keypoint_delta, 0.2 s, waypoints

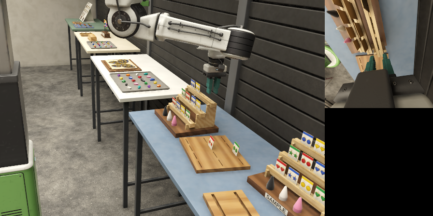R 255 464 1359, 0 100 1, 96 0 30, 24. Base. Camera 671, 2 38 92, 100 -5 0

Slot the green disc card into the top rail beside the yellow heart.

R516518452500501500500500498 B500500500
